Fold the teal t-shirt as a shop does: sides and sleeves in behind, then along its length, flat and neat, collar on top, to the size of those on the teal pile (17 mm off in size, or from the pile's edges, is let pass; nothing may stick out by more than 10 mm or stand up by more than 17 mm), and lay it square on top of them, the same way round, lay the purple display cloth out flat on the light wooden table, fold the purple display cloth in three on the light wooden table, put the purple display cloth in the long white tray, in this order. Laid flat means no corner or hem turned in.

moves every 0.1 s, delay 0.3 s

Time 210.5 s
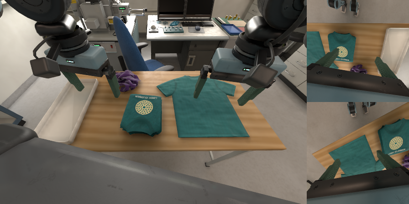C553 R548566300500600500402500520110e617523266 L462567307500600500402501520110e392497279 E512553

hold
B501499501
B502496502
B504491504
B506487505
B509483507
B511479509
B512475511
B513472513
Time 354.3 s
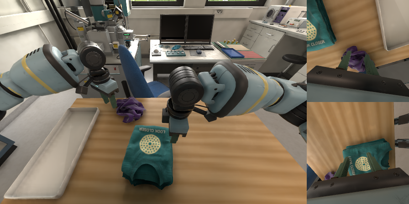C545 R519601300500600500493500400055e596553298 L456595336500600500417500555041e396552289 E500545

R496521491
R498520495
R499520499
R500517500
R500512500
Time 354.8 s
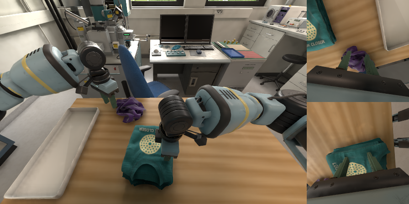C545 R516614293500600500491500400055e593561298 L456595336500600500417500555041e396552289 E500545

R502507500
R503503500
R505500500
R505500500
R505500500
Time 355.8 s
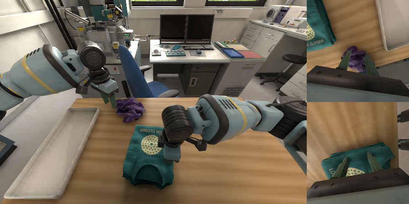C545 R518618292500600500491500400055e596563297 L456594336500600500417500555041e396552289 E500545

R507476512500499500496
R509478519500498500492
R511476526500497500500
R512472531500496500491
R513471533500496500500
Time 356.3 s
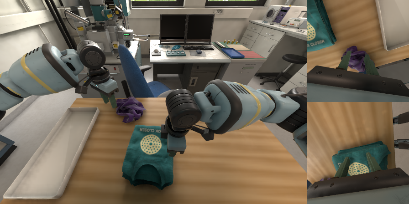C545 R521606297500600500493500400044e599556297 L456594336500600500417500555041e396552289 E500545

R513471533500496500495
R512474529500497500500
R509480522500497500500
R505489513
hold
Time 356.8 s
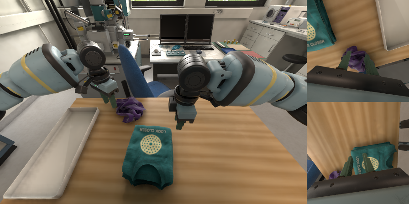C545 R527591314500600500500500400030e602548295 L456594336500600500417500555041e396552289 E500545

R500500500
hold
R500500501501500500500e502497499
R499502504503497500500e502497499
R497503508505494501500
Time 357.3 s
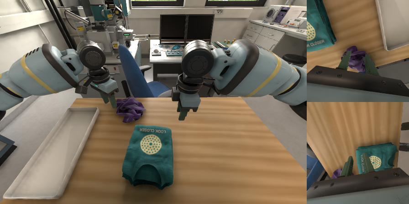C545 R529588317500600500501500400030e602547295 L456594336500600500417500555041e396552289 E500545

R495504510506492502500
R494505512507492502500
R494506513508491503500
R493507514509490503500
R493508515509489503500
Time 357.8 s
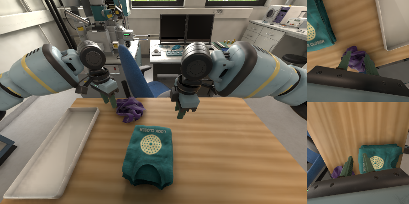C545 R527590322497600509512509401030e602547295 L456594336500600500417500555041e396552289 E500545

R491509515510489504500
R490510516511489505500
R490511516511489505500
R490512516511488505500
R488513516512488506500
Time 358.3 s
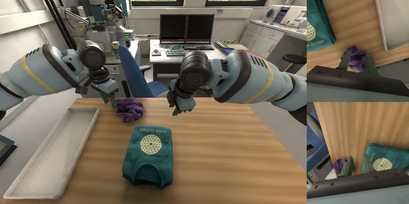C545 R522594329487596524529527408030e604551295 L456594336500600500417500555041e396552289 E500545

R487514516512488507500
R487516516512488507500
R488517516511489506500
R487516515511490506500
R486516514511490507500
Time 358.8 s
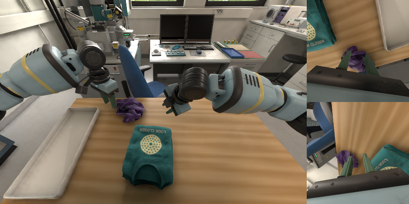C545 R516602338469587539544549425030e606559293 L456594336500600500417500555041e396552289 E500545

R487517513510490507500
R488517512509491506500e501514496
R488517512509492506503e499513497
R488516511508493506500
R488516510507493505500
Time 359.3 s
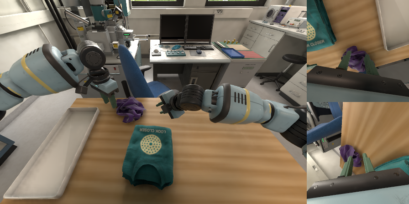C545 R509611345452574547549567444030e607568291 L456594336500600500417500555041e396552289 E500545

R489515509506494505500
R491514508505495504500
R492513507504496503500
R492512506504497503500
R493512505503498503500
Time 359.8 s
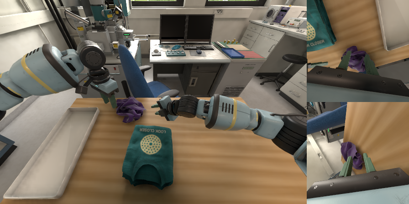C545 R503619351439563549548578459033e605575290 L456594336500600500417500555041e396552289 E500545

R495510504502498502500
R496509504
R495508503501499501500
R496507503
R498506502
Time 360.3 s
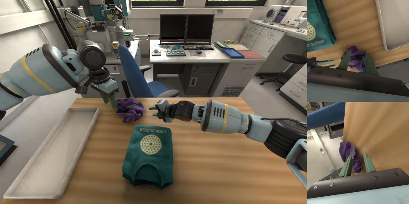C545 R499625353435558549546581465033e602579290 L456594336500600500417500555041e396552289 E500545

R499503501
hold
hold
R500500500
R499500500
